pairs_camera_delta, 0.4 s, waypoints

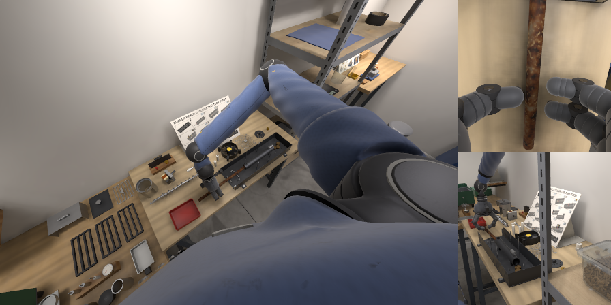R -95 220 894, 4 55 83, 61 65 -46, 24, tips 0 -24 159, 15 22 160, -15 23 160. Base. Head -24 55. Camera 1726, 0 -57 -82

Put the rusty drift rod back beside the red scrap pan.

position x=+60 y=-36 z=+30 rotation rx=-0.1 ry=+0.0 rz=+0.0 grip=-1 thumb thumb_x=+0 thumb_y=-1 thumb_z=+0 index index_x=+0 index_y=+0 index_z=+0 middle middle_x=+0 middle_y=-1 middle_z=+0 | base forward=+0 left=+0 turn_left=+0.0
